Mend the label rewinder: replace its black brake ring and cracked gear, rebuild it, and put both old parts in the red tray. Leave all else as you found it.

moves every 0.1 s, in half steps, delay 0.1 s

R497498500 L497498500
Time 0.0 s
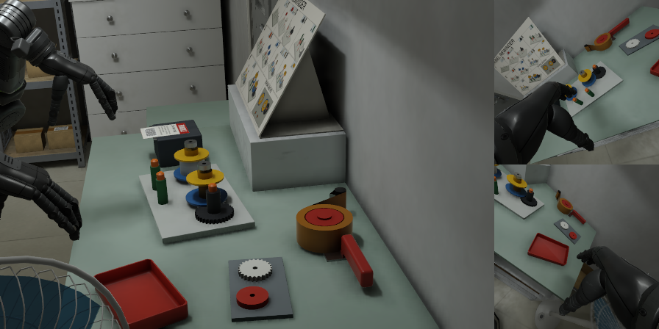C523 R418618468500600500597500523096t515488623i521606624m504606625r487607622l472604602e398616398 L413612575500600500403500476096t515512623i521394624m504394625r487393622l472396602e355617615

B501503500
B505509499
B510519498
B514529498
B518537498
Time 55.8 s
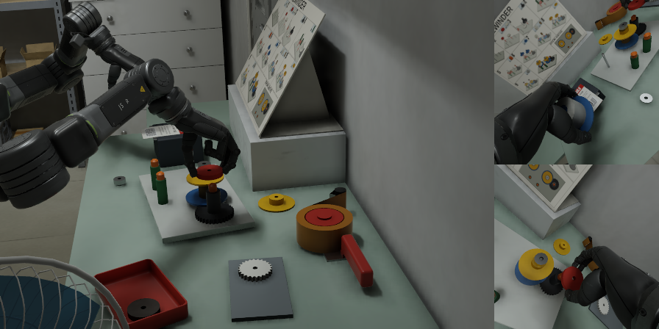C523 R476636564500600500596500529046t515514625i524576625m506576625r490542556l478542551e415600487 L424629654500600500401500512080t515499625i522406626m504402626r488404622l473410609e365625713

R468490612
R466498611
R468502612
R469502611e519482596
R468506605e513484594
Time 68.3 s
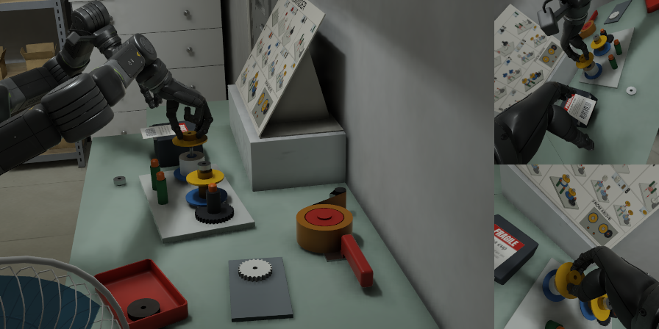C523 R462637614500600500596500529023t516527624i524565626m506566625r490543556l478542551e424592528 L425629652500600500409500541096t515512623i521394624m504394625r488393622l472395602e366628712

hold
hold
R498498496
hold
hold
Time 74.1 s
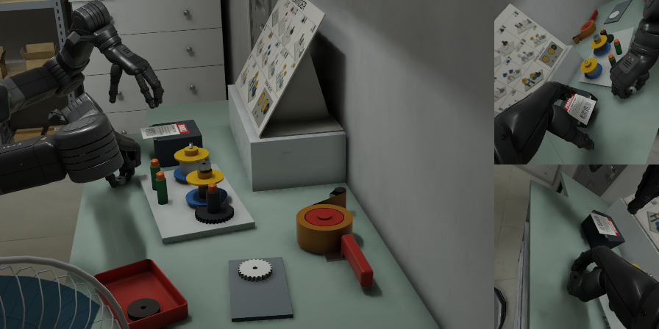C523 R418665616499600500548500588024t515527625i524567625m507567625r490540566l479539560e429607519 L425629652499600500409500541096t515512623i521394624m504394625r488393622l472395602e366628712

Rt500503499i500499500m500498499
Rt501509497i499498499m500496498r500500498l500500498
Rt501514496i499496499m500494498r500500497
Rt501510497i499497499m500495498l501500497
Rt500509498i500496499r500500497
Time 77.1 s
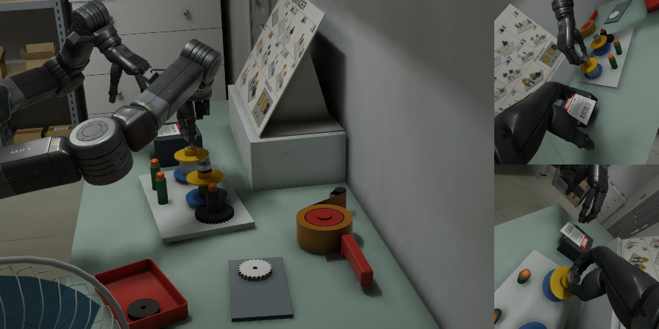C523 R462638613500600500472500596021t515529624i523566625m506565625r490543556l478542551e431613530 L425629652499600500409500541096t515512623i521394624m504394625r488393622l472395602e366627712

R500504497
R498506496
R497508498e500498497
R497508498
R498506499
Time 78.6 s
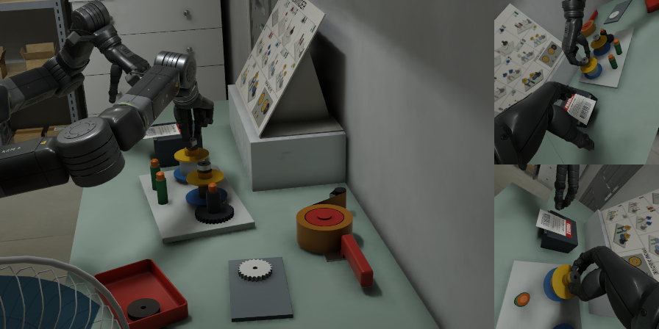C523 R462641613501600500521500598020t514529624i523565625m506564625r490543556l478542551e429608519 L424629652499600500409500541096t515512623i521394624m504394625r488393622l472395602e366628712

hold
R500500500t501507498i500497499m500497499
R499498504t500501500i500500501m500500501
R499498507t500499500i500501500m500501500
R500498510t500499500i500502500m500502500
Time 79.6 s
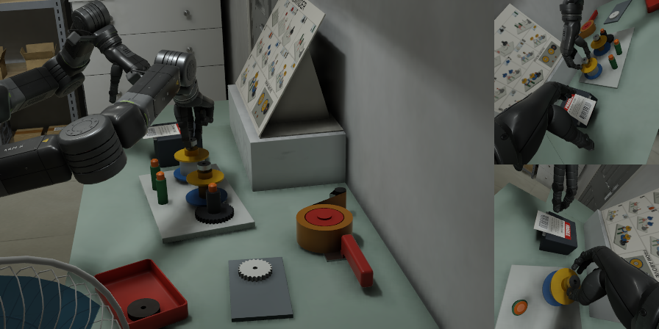C523 R462641617500600500522500598039t512517624i524572625m506571625r490542558l478541552e429608522 L425629652499600500409499541096t515512623i521394624m504394625r488393622l472395602e366628712

R497498546t504505500r500500504l500500504
R518498539t502509500r500501503l500499502
R534498524t499512500r500500502l500500502
R541498497t495510499r500500502e501502518
R537500473t493505500i500500501
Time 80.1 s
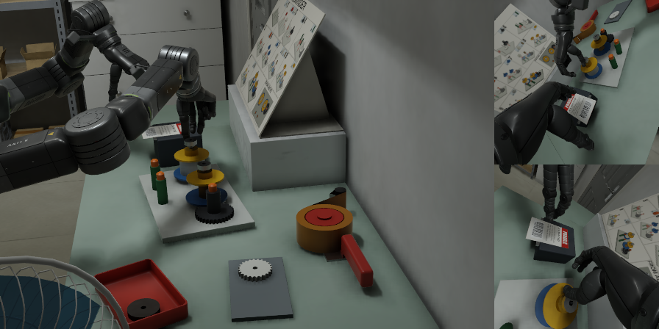C523 R464641626500600500522500598037t521522624i524574625m506574625r490542564l478540557e430608531 L424629653500600500409500541096t515512623i521394624m504394625r488393622l472395602e366628712

R520498455t493500500r500499501l501500502
R498498450t495495501
R475498460t497491501r500499501
R459498475t500490501
R453498501t503491501
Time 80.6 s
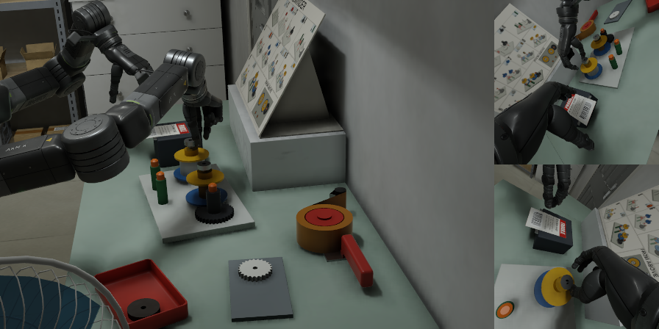C523 R466642616500600500522500598034t509524623i524574626m506574625r490541565l479540559e430609524 L425629652499600500409499541096t515512623i521394624m504394625r488393622l472395602e366628712

R460496522t506494501
R476498540t507498501e501490534
R497498546t507503501
R519498538t505508500
R535498523t501512500
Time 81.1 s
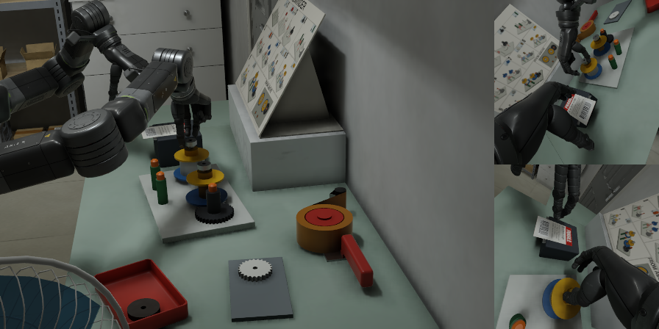C523 R460642623500600500522500598049t519509625i524574626m506574625r490541566l479540559e430607526 L424629652499600500409500541096t515512623i521394624m504394625r488393622l472395602e366628712

R542498498t496512499
R538500474t492507499
R520500455t491502499
R500500449t492496500
R475500457t495491501
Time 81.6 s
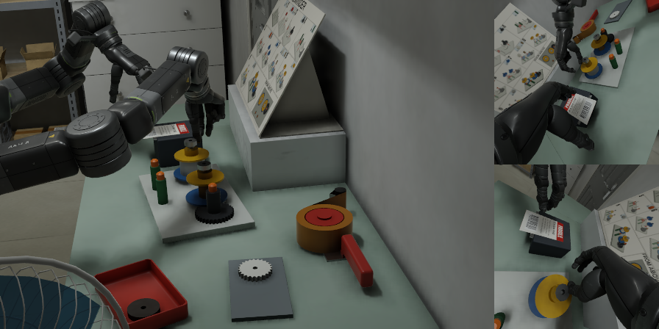C523 R468642621500600500522500598028t515530622i524574626m506574625r490541566l479540559e430609529 L425630652499600500409499541096t515512623i521394624m504394625r488393622l472395602e366628712

R459500475t499489502e496490466
R455498503t502490502e496488486
R459496523t505493501
R476498540t507497501
R497498546t507503500
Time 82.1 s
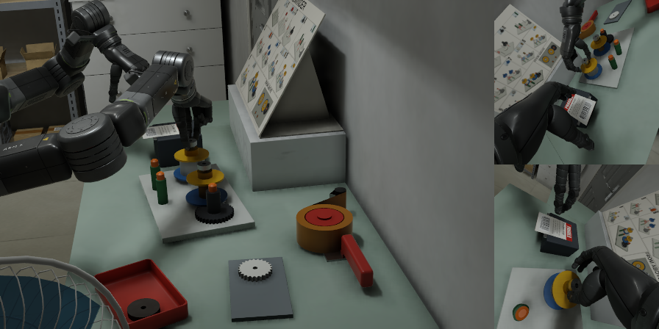C523 R460642618500600500522500598047t510512624i524574626m506574625r490541566l479540559e429608522 L425629652500600500409500541096t515512623i521394624m504394625r488393622l472395602e366628712

R520498539t505508500
R535498523t501512499
R542498498t496512499
R539500472t492508499
R520500455t491502500
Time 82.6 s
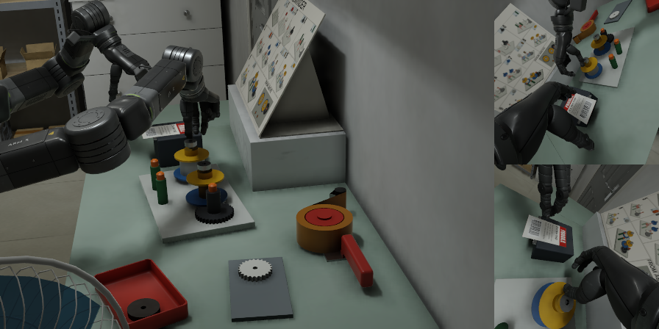C523 R466642625500600500522500598035t521524624i524574626m506574625r490541566l479540559e430608532 L424630653499600500409500541096t515512623i521394624m504394625r488393622l472395602e366628712

R500500449t492497501
R475500457t495492501
R459500475t499489502e496492463
R456498501t503490501
R461496523t506493501
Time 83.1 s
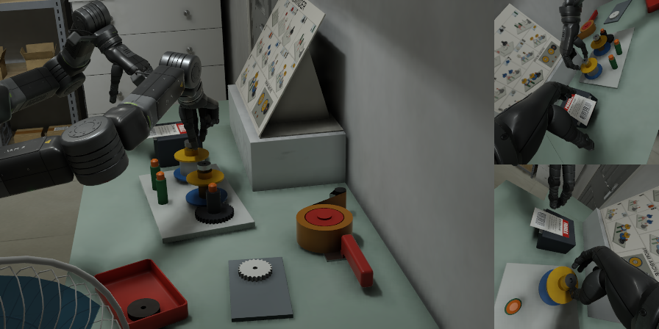C523 R464642616500600500522500598038t508521624i524574626m506574625r490541566l479540559e430609522 L425629652499600500409499541096t515512623i521394624m504394625r488393622l472395602e366628712

R479496540t508497501
R497498546t508502500
R519498538t506508500
R534498524t501512499
R541498499t496512499
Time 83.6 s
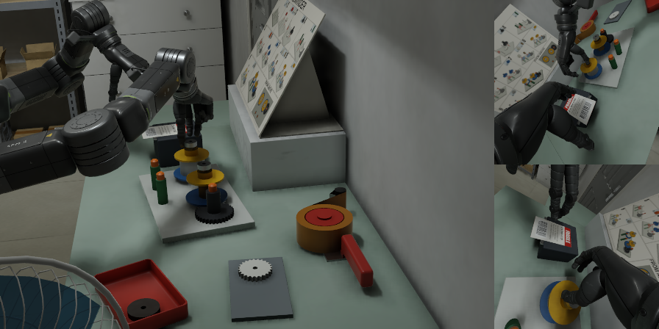C523 R462642624500600500522500598047t523512625i524574626m506574625r490541566l479540559e430608529 L424629652500600500409500541096t515512623i521394624m504394625r488393622l472395602e366628712

R538500474t493508499
R522500456t491503500
R502500448t491497501
R476500456t493491502e497496455
R462500470t497487502
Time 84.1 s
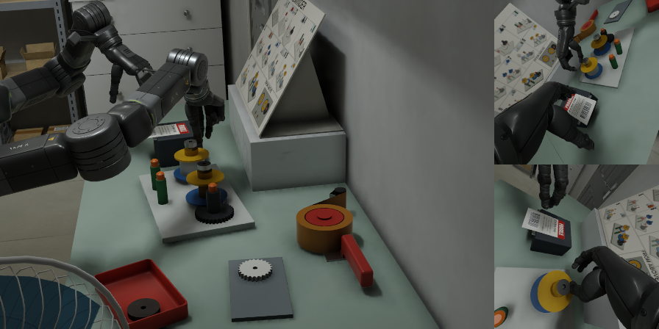C523 R467642618500600500522500598028t512531622i524574626m506574625r490541566l479540559e430610527 L425630652499600500409499541096t515512623i521394624m504394625r488393622l472395602e366628712

R467498487t501488502
R481496498t505492501
Rt505497501
Rt504501500
Rt502503500
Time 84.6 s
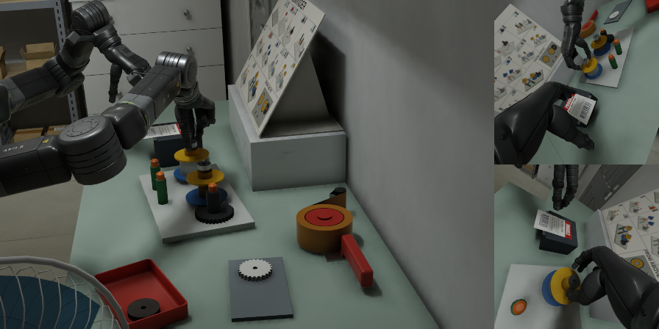C523 R463642616500600500522500598043t513516625i524574626m506574625r490541566l479540559e429609521 L425629652499600500409500541096t515512623i521394624m504394625r488393622l472395602e366628712

hold
R496498499
R484498510t501503499
R476500524
R482498539t503505499
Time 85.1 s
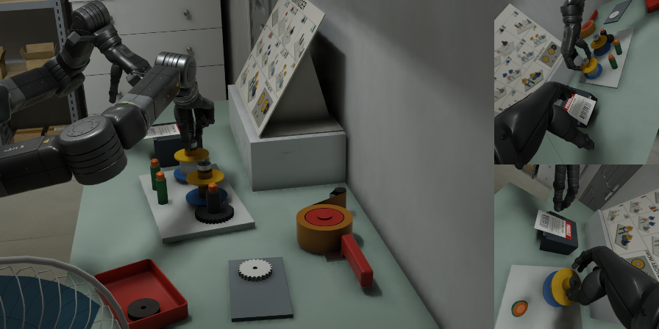C523 R461642617500600500522500598043t513516625i524574626m506574625r490541566l479540559e429609522 L425629652499600500409499541096t515512623i521394624m504394625r488393622l472395602e366628712

R493498541
R491498511t501511499
R486498476t499514499
R504498450
R524496447500496500500t499502500i500498499m500498500e498504470
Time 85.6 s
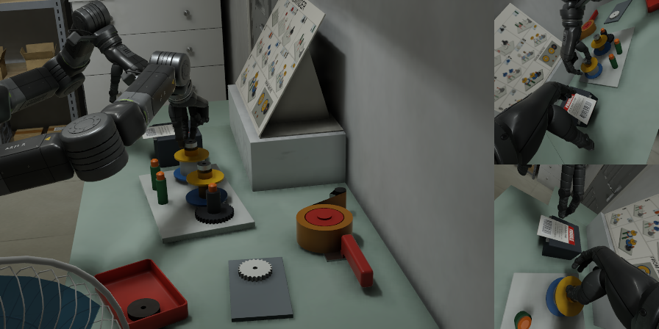C523 R458643619500600500522500598036t516523624i524574626m506574625r490541566l479540559e430608524 L425630653499600500409500541096t515512623i521394624m504394625r488393622l472395602e366628712

R523498465500476500500t498501500i500496499
R511498486500452500500t497496501i500499500
R500500500500438500500
R497498500500440500500
R497498498500460500500t500499500
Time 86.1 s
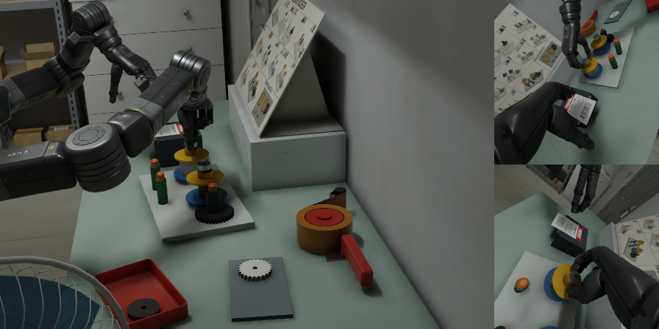C523 R462643614500600500489500599035t515522624i524572626m506572625r490541566l479540559e431613524 L425629652499600500409499541096t515512623i521394624m504394625r488393622l472395602e366628712

hold
hold
hold
hold
R497498498t500505500i500494500m500495500
R494496498
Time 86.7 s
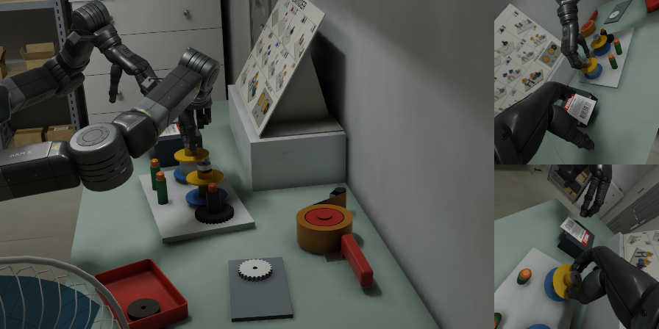C523 R462643613500600500477500597036t515521624i524572626m506572625r490541566l479540559e431614528 L425629652499600500409500541096t515512623i521394624m504394625r488393622l472395602e366628712

Rt500505500i500494500m500495500
Rt500504500i500494500m500495500
Rt500504500i500494500m500495500
Rt500504500i500494500m500495500
Rt500501499i500498499m500499499
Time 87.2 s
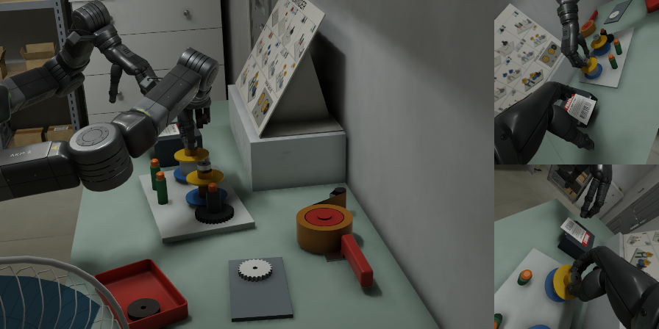C523 R462642613500600500477500597022t515527625i524563626m506565626r490541566l479540559e431614527 L425629652499600500409500541096t515512623i521394624m504394625r488393622l472395602e366628712

R498500496500504500500t501512497i499494498m500495498r500500499l500500499
R498500496500524500500t502524492i498489496m500490495r500500497l500500497e498490480
R498498496500546500500t503530489i498486495m500486494
R498498499500560500500r500500497
R500498500501564498500i497486495m499484493r500500497l501501498
R501496498501564498500t507528489i497488495l501501498e488462473
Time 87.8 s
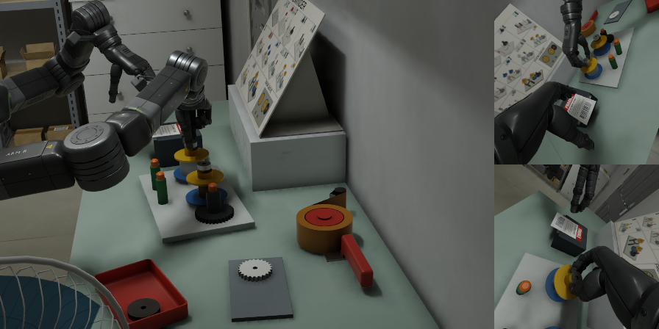C523 R461643613500600499503501600018t512529624i524560625m507565625r490540563l478540557e430611522 L425629652499600500409500541096t515512623i521394624m504394625r488393622l472395602e366628712

R501496498500564500500t509529489r500500497l501501498
R502496497500564500500t511529489i498489496l500500498
R504496498500560500500t512529489m498483493r500501497l500500498
R504496495501540498500t514529489l500500498
R498498496500488500500
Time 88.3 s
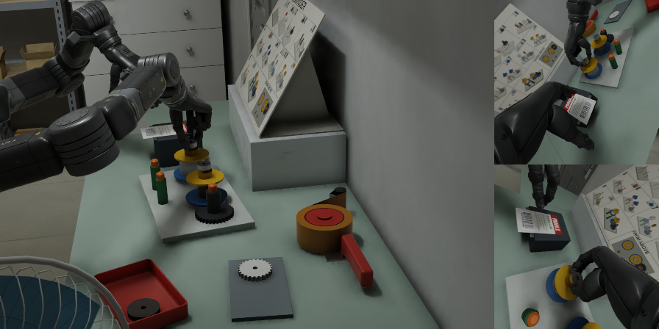C523 R461643614500600500554500584017t508529624i524558624m508566625r490541559l479541553e427602518 L425629652499600500409500541096t515512623i521394624m504394625r488393622l472395602e366628712

Rt515530488m498482492r500501498l500501498
hold
hold
Rt514529488r500501499
Rt509520494i498493497m499488495r500501500
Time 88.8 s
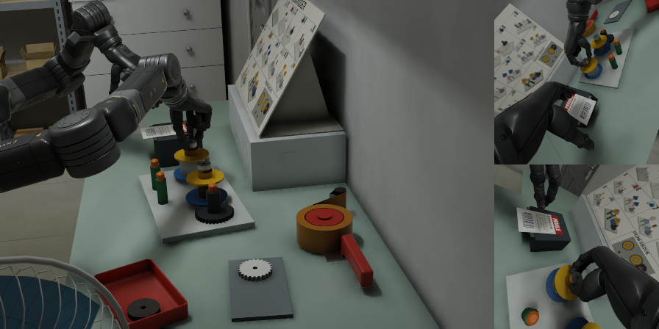C523 R461643614500600500549500587017t511530624i524559625m507566625r490542556l478542551e428604517 L425629652499600500409499541096t515512623i521394624m504394625r488393622l472395602e366628712

R500496497t502505499i499498499m500497499r500500501
R500494497t499499500i500501500m500501500r500499500
R500492497t499499500i500501500m500501500
R500488497t500498500i500502500m500502500
R498474499t500498500i500502500m500502500
R498464496501504498500t501494500i500509500m500506500r500499502l500499501
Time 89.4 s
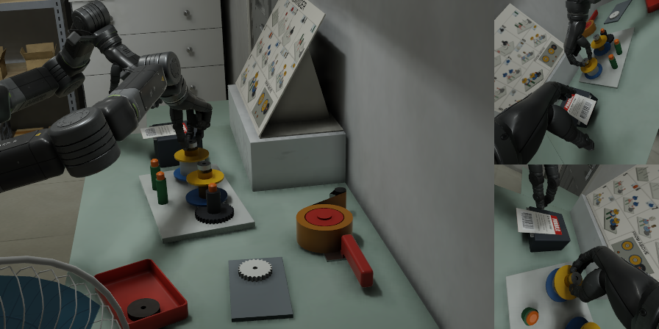C523 R461642614499600500549500587023t511527624i525562625m507568626r490542556l478542551e428603518 L425629652499600500409499541096t515512623i521394624m504394625r488393622l472395602e366628712

R499462492501516498500t503494500i499511500r500499503l500499503
R502472484500530500500i499508500m499503499r500499507l501497504e488468496
R506484477500538500500t503498500m499499499l501499505e486468492
R508492468500540500500e486470486
R509500459500538500500m500499500r500500502l500499503e489484479
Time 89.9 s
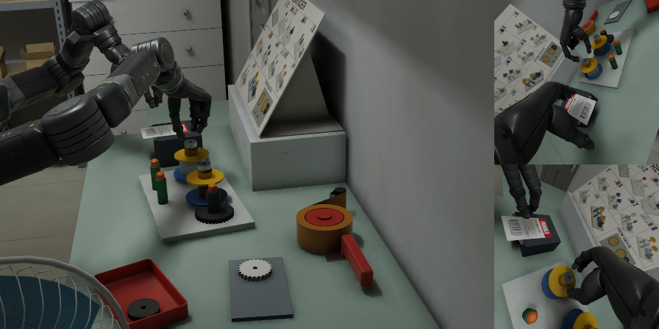C523 R462634612500600500563500577037t514521624i524572625m506573625r490540562l479539555e425597517 L425629652500600500409500541096t515512623i521394624m504394625r488393622l472395602e365627712

R513494454500538500500r500500502l500500502
R511498453500540500500r500500502l500500502
R511498457498540499500r500500502
R511496460498540499500l500500501
R511496460499540502500
